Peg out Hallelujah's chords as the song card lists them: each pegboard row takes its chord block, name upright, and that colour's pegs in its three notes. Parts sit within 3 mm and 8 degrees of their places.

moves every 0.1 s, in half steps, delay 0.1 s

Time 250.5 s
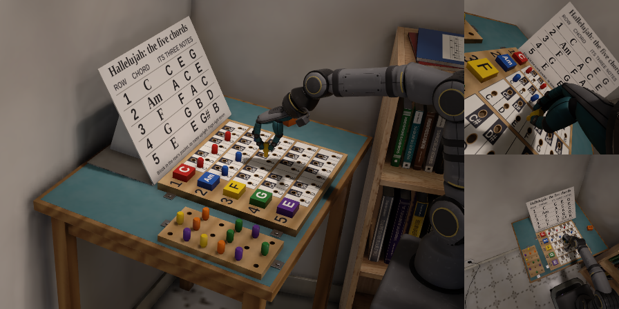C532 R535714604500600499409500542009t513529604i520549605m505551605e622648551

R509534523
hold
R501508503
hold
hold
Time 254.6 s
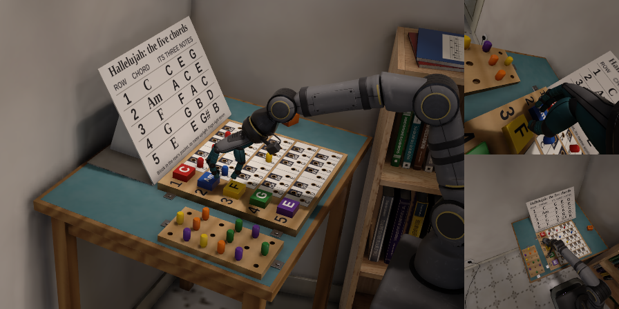C532 R508716569497600502400497506026t513520604i520558605m505559605e611651552

R412500386498466496500
R414500389498470496500
R420504395498474496500
R436510418498482499500
R456516443500488500500
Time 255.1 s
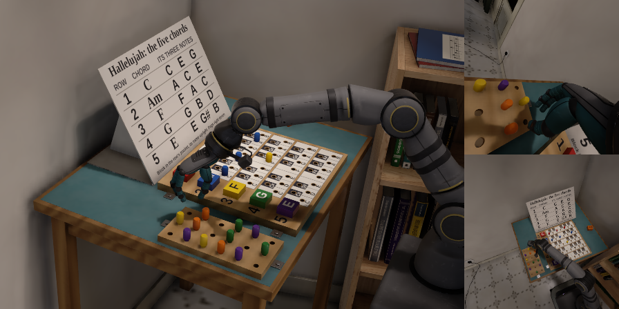C532 R490716547500600500401500484026t513520604i520558605m505559605e595661552

R476514468
hold
R498504496
hold
hold
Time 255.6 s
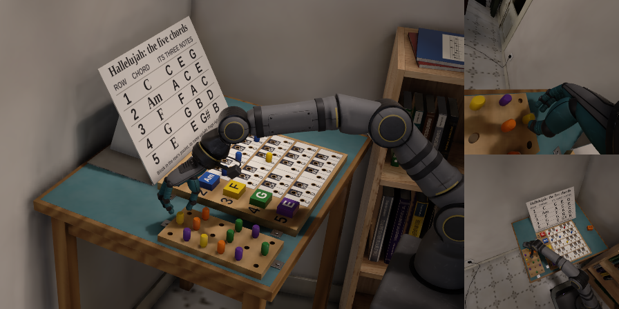C532 R486719541500600500402500480026t513520604i520558605m505559605e589665550

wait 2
R501512503
R501524503t500502500i500497500m500497500
R501530503t500504500i500495500m500495500
R502526501i500495500
R502518501t500504500i500495500m500495500
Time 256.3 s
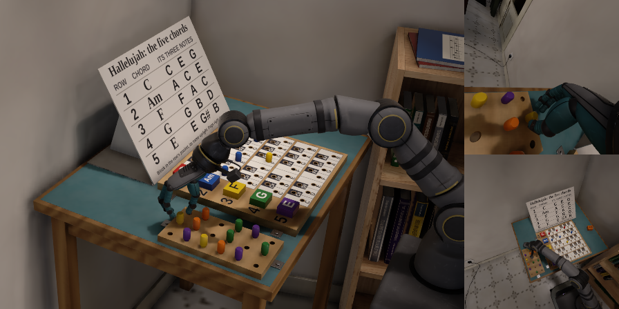C532 R486722541500600500402500480020t513523604i520555605m505555605e589666551

Rt500503500i500495500m500495500
Rt500503500
Rt500503500
Rt499500500
R499496502t500504499i499497499m500498499
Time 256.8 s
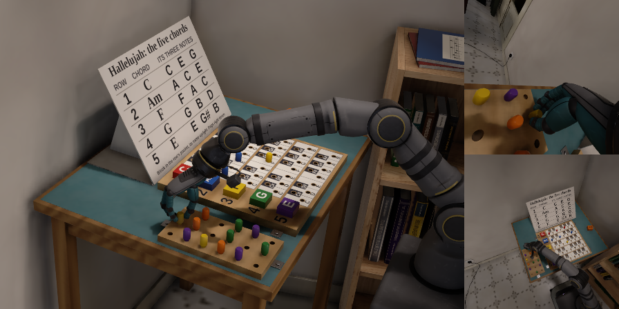C532 R486724541500600500402500480012t513526604i520550606m506551605e589666551

R499492502t501508497i499495498m500496498
R501482503t501510497m500495498
R503464502t501510497i499495498m499495498
R508444510e512492508
R525438535500506500500
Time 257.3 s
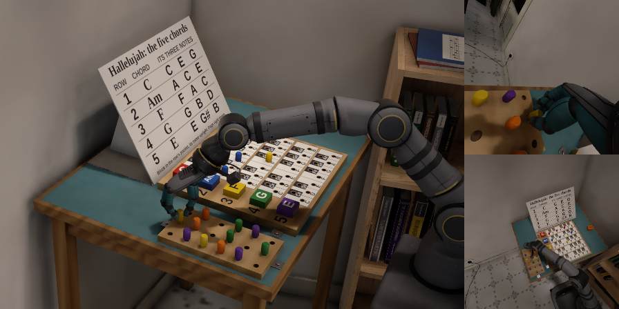C532 R486722542500600500402500480009t513527604i520549605m506550605e589666551

R545444567500512500500
R565462595500520500500
R576480611498526499500
R581492617498530499500
R583498618498532499500
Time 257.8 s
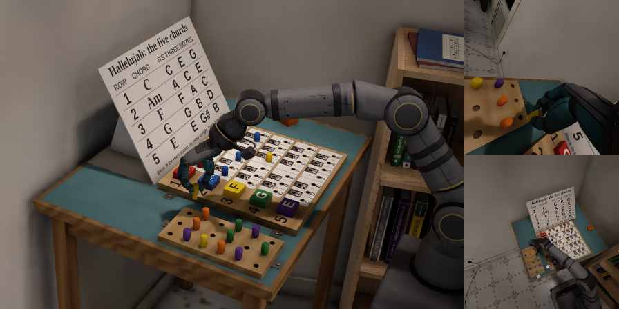C532 R495712554500600500401500489009t513527604i520549605m505549605e599659554

R583500618500534500500
R582500620500536500500
R582500620501538498500
R582500620501538498500
R582498620501538498500
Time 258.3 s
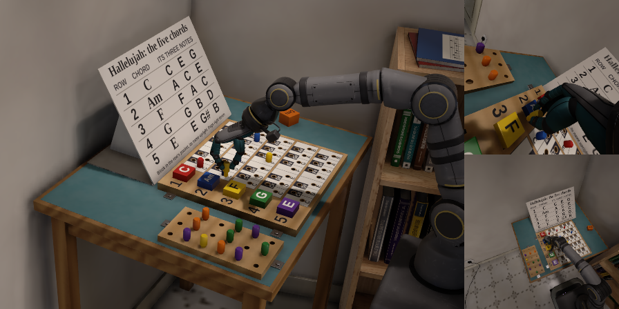C532 R512712578499600500401499513009t513527604i520549605m505549605e612652554

R582498620500538500500
R583500621498538499500
R585500619498536499500
R583500618499532497500
R581502617501530498500
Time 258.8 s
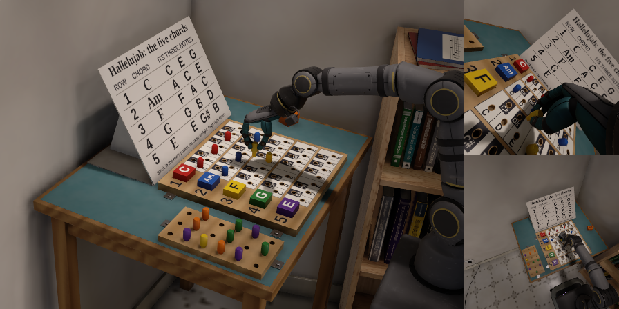C532 R529712602499600499408500539009t513527604i520549605m505549605e619649553

R577512612501526498500
R569524602500522500500
R550536573t500509497i499496499
R529542543
R513534520
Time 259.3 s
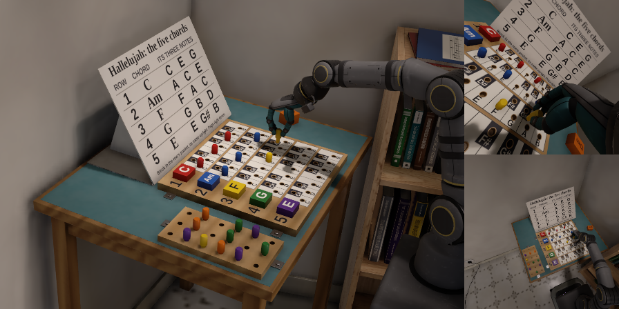C532 R545716624500600499416500555009t513528604i520549605m505549605e621650558

R505520508501502498500
hold
hold
hold
hold
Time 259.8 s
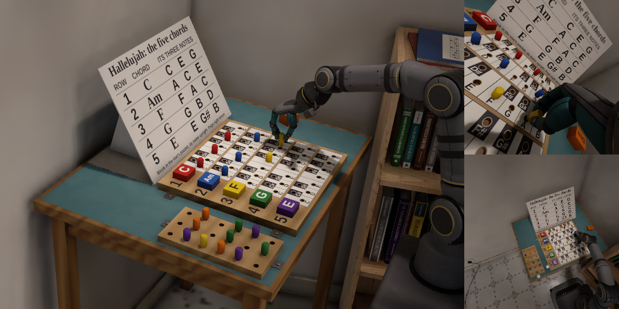C532 R546720626500600500417500556009t513528604i520549605m505549605e621651559

hold
hold
R498500499
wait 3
R498502499t499508498
R498506499
R498508499
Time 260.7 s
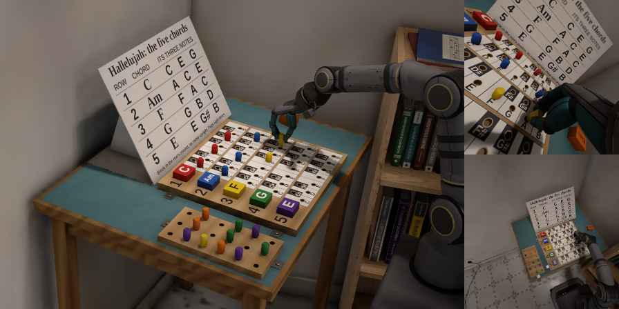C532 R546720625500600500417500556009t512527604i520549605m505549605e621651559

R498510499
R498510499
R500512500
hold
R499506502
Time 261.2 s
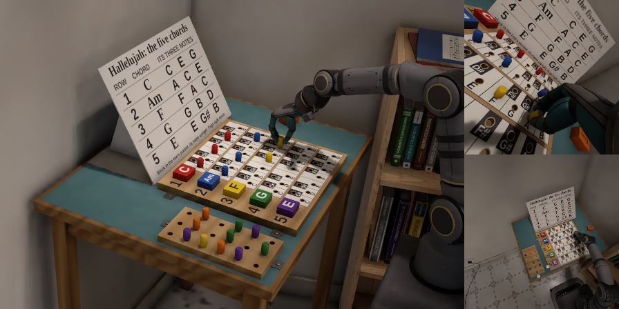C532 R545722625500600500417500556009t512527604i519548605m505549605e620651559

hold
hold
R500500500
hold
hold
R501506498502500504500
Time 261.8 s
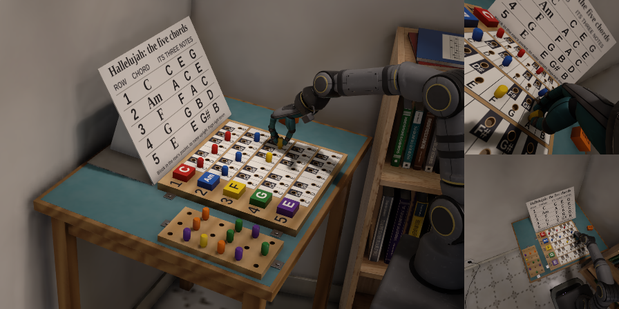C532 R545722625500600500417500556009t512527604i519548605m505549605e620651559

R503510499505500508500
R503514499
R503512499t501507498i500497499m500496499
Rt500502500i500499500m500499500
R500502500t500499500i500501500m500501500
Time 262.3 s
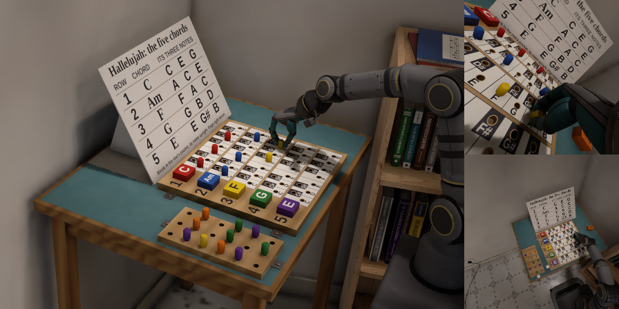C532 R546724625497600502417497556009t512527604i520548605m505550605e621651559

R500500500t500498500i500502500
Rt500498500i500502500m500502500
Rt500498500i500503500m500502500
Rt500495500i500507500m500507500
Rt501495500i500507500
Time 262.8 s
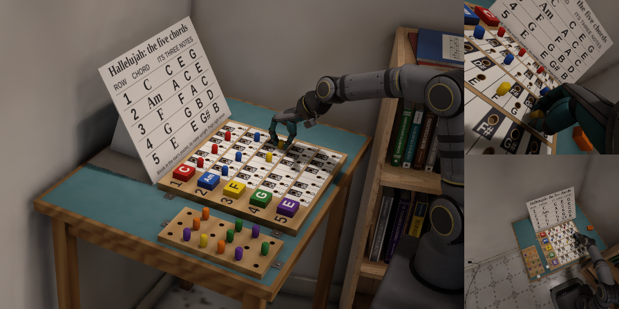C532 R546724625497600502417497556014t511525604i520551605m505552605e621651559

hold
Ri500503500m501502500
hold
hold
R500494500
R499478497
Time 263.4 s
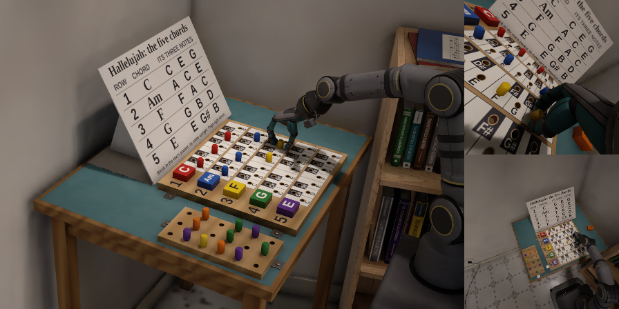C532 R546724625497600502417497556026t512520604i520558605m506558605e621651559

R495460490
R480452458500494500500
R465458422500488500500
R450472389500480500500
R444486373498476499500
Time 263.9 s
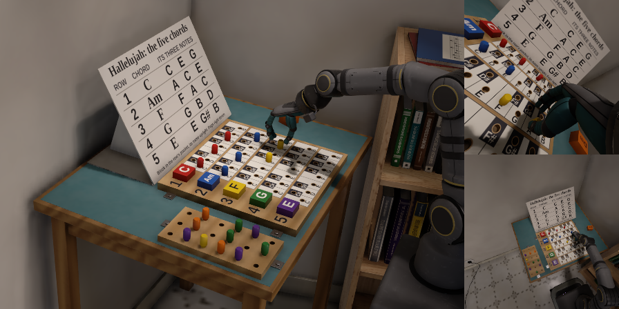C532 R543718620497600502416496553026t512520604i520558605m506558605e622649555

R440494365499472497500
R439498363498470499500
R439500363498466499500
R440500361498464499500
R439500363498462499500
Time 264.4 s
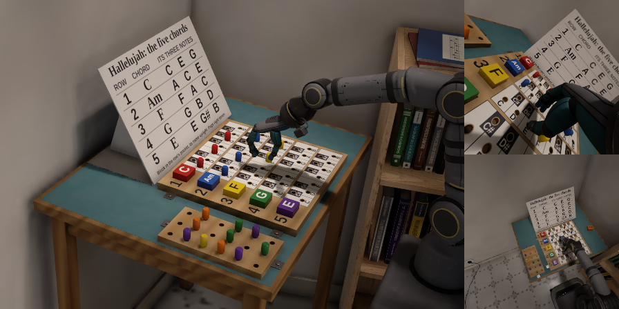C532 R531716593497600501407497536026t512520604i520558605m506558605e623648548

R439500363498462499500
R439500363499462497500
R441500364499462497500
R439498363498464499500
R439498363500466500500
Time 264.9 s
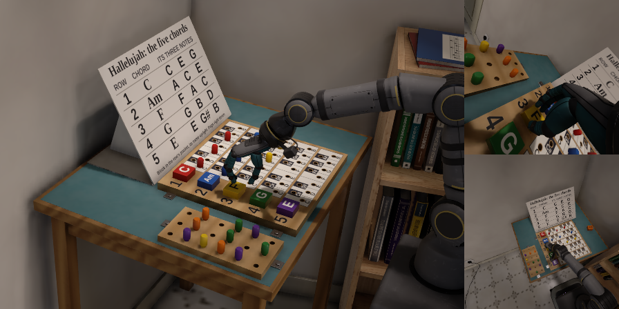C532 R518716565499600500401499511026t512520604i520558605m506558605e618648547

R440498361500468500500
R441500364500470500500
R443502367498472499500
R445504376498476499500
R457510401500484500500
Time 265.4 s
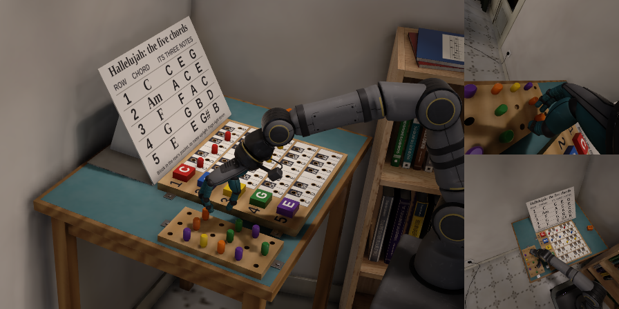C532 R506716537500600500401500488026t512520604i520558605m506558605e608652547

R470516428499490502500
R483514460
R492510483
hold
hold
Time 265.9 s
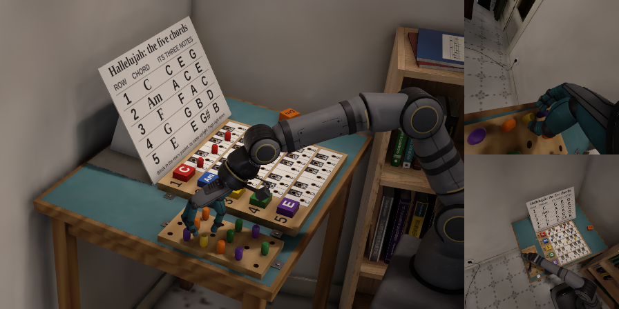C532 R499719523500600500402500480026t512520604i520558605m506558605e600656545

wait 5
R501498503
hold
hold
R501512503
R501524503t500502500i500498500m500497500
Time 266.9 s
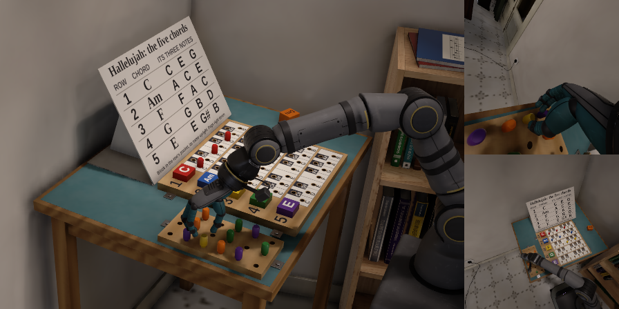C532 R499719523500600500402500480026t512520604i520558605m506558605e600656545

R501530503t500504500i500496500m500495500
R502526501i500496500m500495500
R502518501t500504500i500496500m500495500
R502512501t500503500i500496500m500495500
Rt500503500i500496500
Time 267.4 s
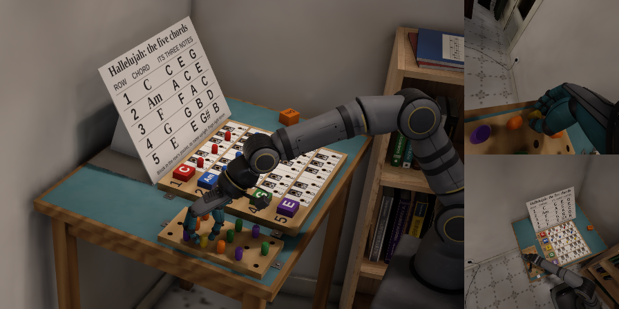C532 R499724523500600500402500480016t512524604i520554605m506552605e599656545

Rt500503500i500496500m500498500
R499498502t500499500i500499500
R499496502t500503500i500499500m500497499
R499490502t501507498i499498499m499495498
R502482501t501509498i499497499e503498507
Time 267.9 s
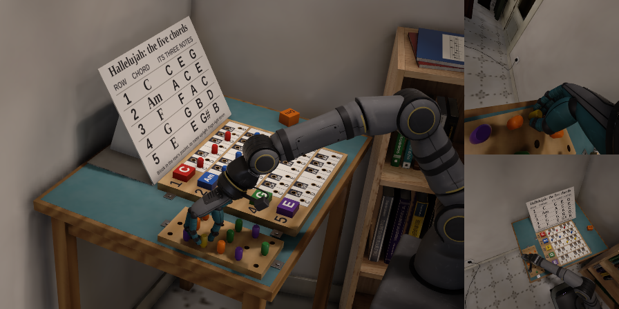C532 R499724523500600500402500480012t513526604i520550605m506550605e599657545

R502462504i500496499m500495498
R505446510
R515438539500504500500
R529444569500510500500t500507498i499497499
R542460601500516500500
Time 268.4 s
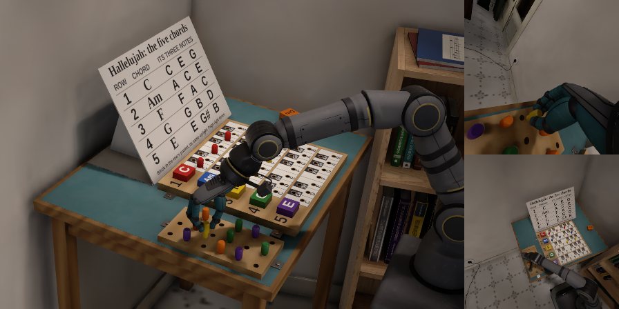C532 R500716526500600500402499481010t513527604i520549605m506549605e601655546

R548478617500522500500
R551492626501526498500
R554498630501528498500
R555500631499528497500
R555500631498528499500
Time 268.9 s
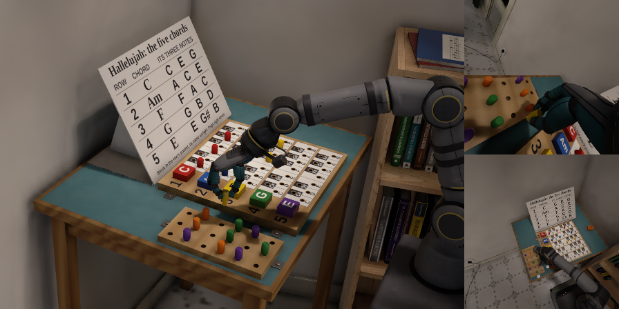C532 R511712550500600500400500497010t513527604i520549605m506549605e613650548

R554500630500528500500
R553502628500526500500
R550512621501522498500
R544524608501518498500
R532536578501512498500
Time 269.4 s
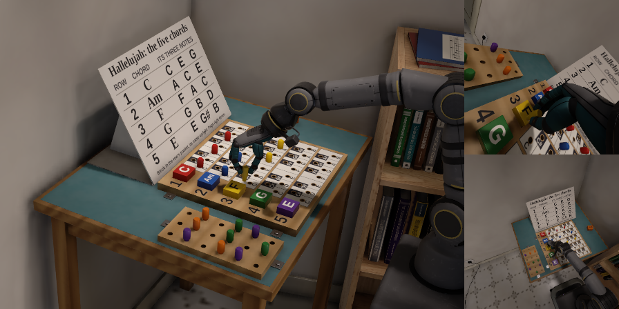C532 R523714577500600500401500516010t513527604i520549605m506549605e620648548

R518542545
R509534520
hold
R501508503
hold
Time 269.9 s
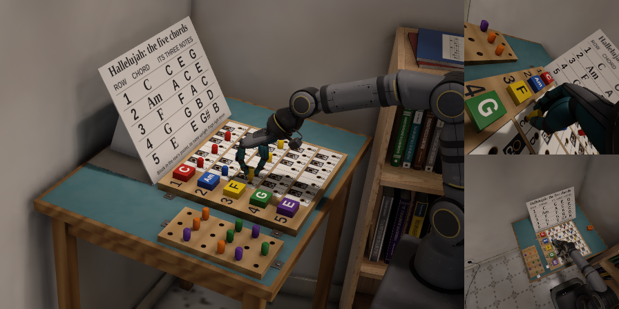C532 R525719583500600500402500519010t513527604i520549605m506549605e619648550

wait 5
R500500500
hold
hold
R499502502
R499504502
R499508502
R500510500
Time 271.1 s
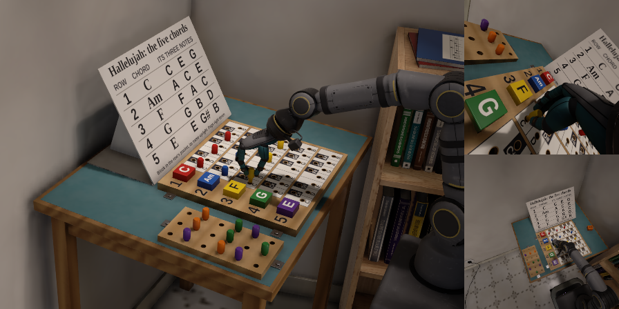C532 R525720583500600500402500519010t513527604i520549605m506549605e619649551

R500510500
R500510500
R499508502
Rt499507498i500498500
hold
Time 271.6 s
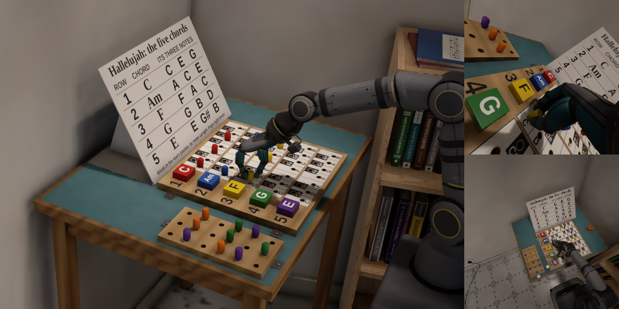C532 R525722583500600500402500519010t513527604i520549605m506549605e619649551

hold
R500500500
hold
hold
R502506501
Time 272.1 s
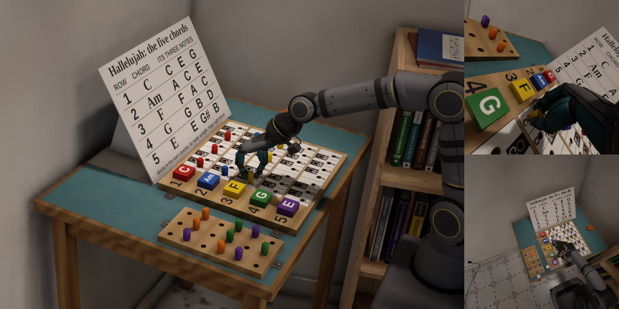C532 R525722583500600500402500519010t512527604i520550606m506549605e619649551

R502512501499500502500t500508498i499497499
R502514501
R499512502t500506498i500498499m499496499
R499506502t500502500i500499500m500499500
Rt500499500i500501500m500501500
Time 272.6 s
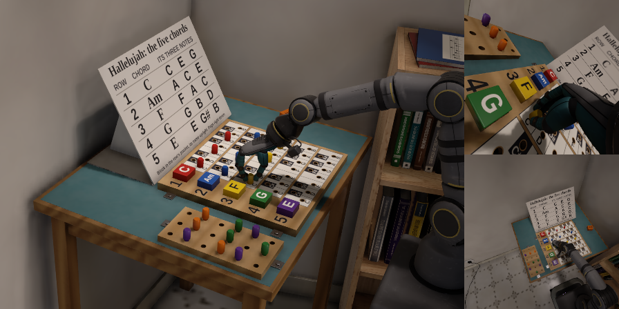C532 R525724583499600500402499519010t512527604i520549605m506549605e618649552

R500498500t500498500i500502500
R500494500t500498500i500503500m500502500
R501478498t500498500i500503500m500503500
R500462493t500495500i500507500m500507500
R493454462500492500500i500507500m500507500
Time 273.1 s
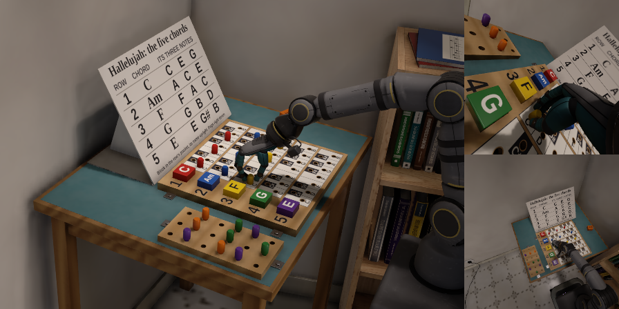C532 R525723582500600500402500519015t512524604i520552606m506551606e619649551

R489458426500484500500i500505500
R482470393500474500500
R482484374500466500500
R480494365500462500500
R480498363500460500500
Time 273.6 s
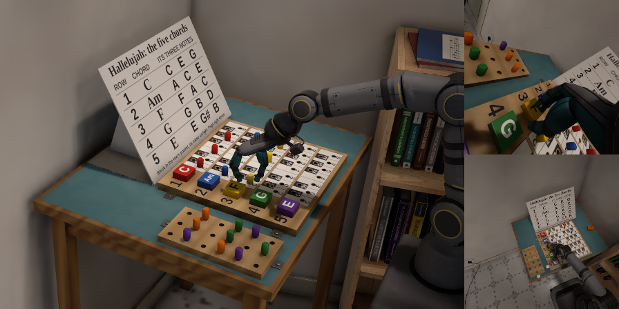C532 R522716568499600500400499507026t512520604i520559606m506558606e621648547

R481502368498464499500
R481504378498468499500
R487510403498476499500
R489516433500486500500
R493514462
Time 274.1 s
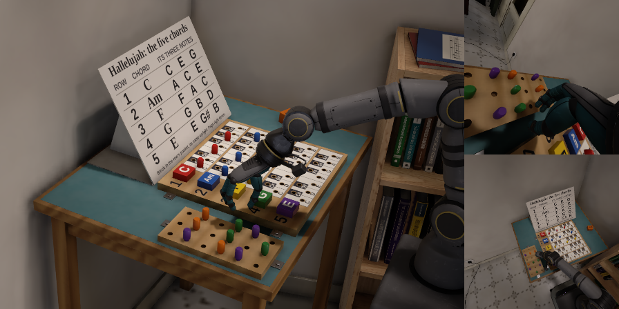C532 R518717542500600500401500483026t512520604i520559606m506558606e619648545

hold
R499504497
hold
hold
hold
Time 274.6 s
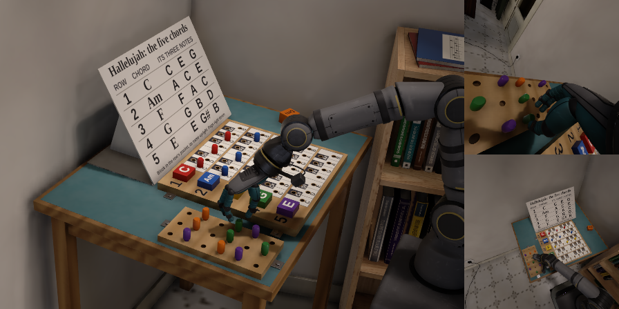C532 R517719537500600500402500480026t512520604i520559606m506558606e617648545

hold
R502512501
R502524501t501503500i500496500m500496500
R502530501t501506500i500494500m500494500
R501528503i500494500m500494500
R499518502t500505500i500494500m499494500
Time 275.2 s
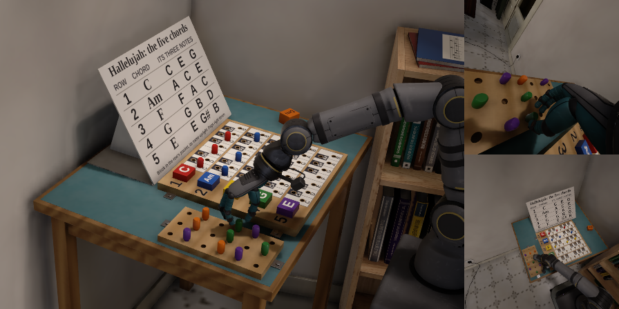C532 R518722537500600500402500481021t513522604i520556606m506555606e617648545

R499510502t500504500
Rt500501499i500498499m500498499
Rt500505499i499497499m500497498
Rt501509497i499496498m500495497
R500496500t501510497i499495499
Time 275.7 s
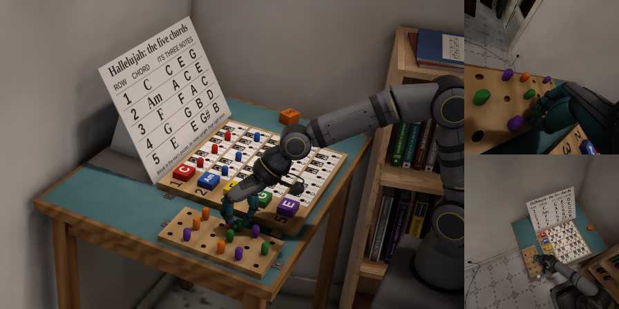C532 R517724537500600500402500481011t513527604i520550605m505550605e616649546

R500490500m500495498
R502482501
R502462504
R504444512
R520438542500508500500
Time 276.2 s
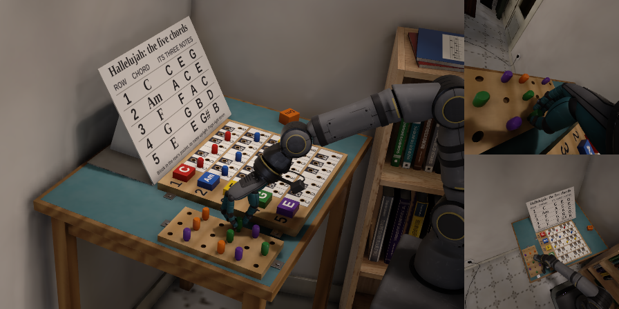C532 R518722537500600500402500480009t513528604i520549605m506550605e617648545

R537444574500518500500
R556464605500528500500
R563480620500534500500
R566494629498540499500
R567498632498544499500
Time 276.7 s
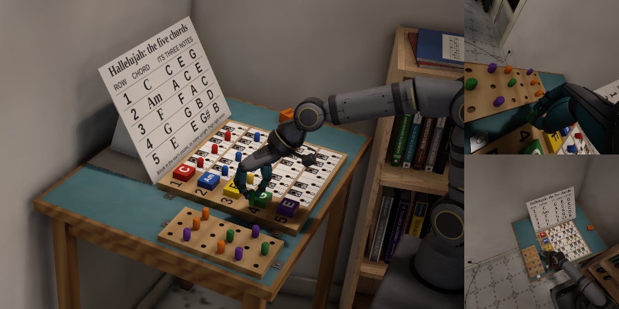C532 R525712552500600500400500493009t513528604i520549605m506550605e626646540

R569500633500548500500
R569500633501550498500
R570500631501550498500
R570500631501548498500
R570500631501546498500
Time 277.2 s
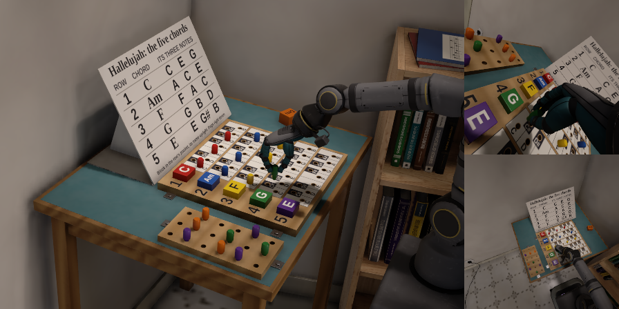C532 R539712578500600500403500525009t513528604i520549605m506550605e631646537

R568502630501542498500
R564510625500536500500
R558522612500530500500
R542536582t499509497
R525544550501510498500
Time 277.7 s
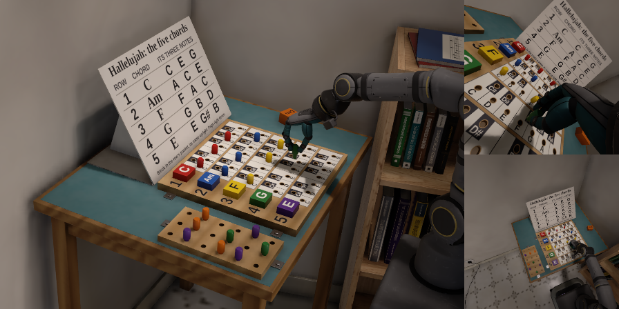C532 R554714605500600499415500553009t513528604i520549605m506550605e631646541

R512536522
hold
hold
R499502502
hold
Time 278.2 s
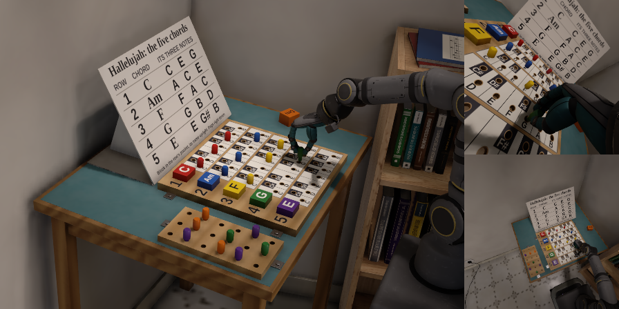C532 R557719609500600500417500555009t512528604i520549605m506550605e630646543

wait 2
R498502499
R498506499
R498508499
R497510501
R499510502
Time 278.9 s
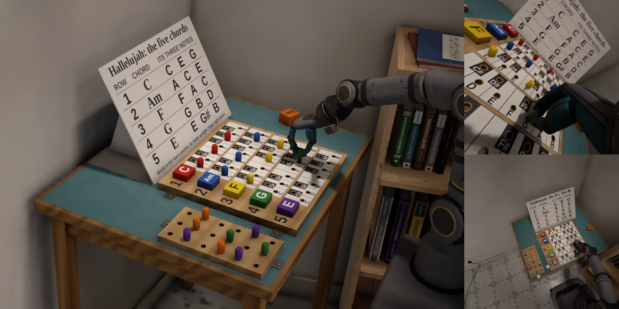C532 R556720609500600500417500555009t512528604i520549605m506550605e629646543

R499512502
hold
R500506500t501509498m499495499
hold
hold
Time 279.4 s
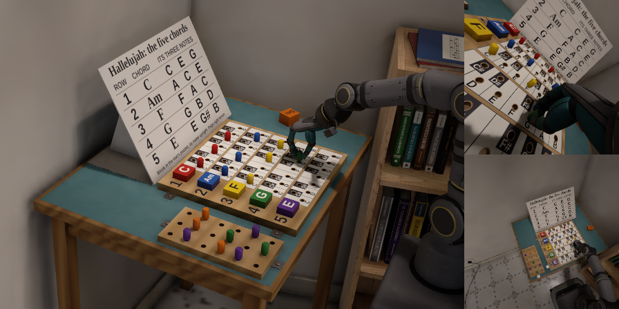C532 R556722609500600500417500555009t512528604i520549605m505550605e629646544

hold
R502506501498500506500
R504512501500500512500
R504514501t501508497m500496498
R503512502500500507500t501505499i499497499m500497499
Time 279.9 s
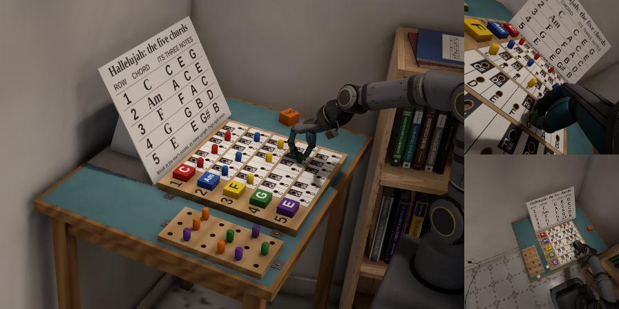C532 R557723609497600500417497555009t513528604i520549605m505550606e629646544

Rt500502500i500499500m500499500
R499502502t500499500i500501500m500501500
Rt500499500
Rt500498500i500502500m500502500
Rt500498500i500503500m500503500
Rt500494500i500507500m500507500
